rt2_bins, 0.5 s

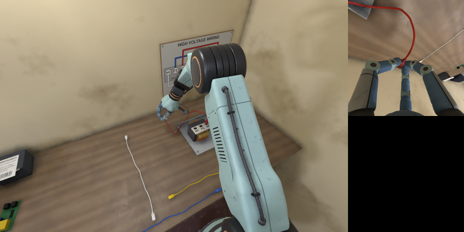R 575 -113 125, 20 38 -90, -9 92 37, 4, tips 0 -20 145, 3 2 146, -7 2 147. Base. Head -33 45. Camera 39 165 742, 59 -39 -71, -55 -83 0

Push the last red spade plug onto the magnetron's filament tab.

0 113 91 144 153 142 62 194 128 128 128 128 128 128 128 128 128 128 128 128 128 128
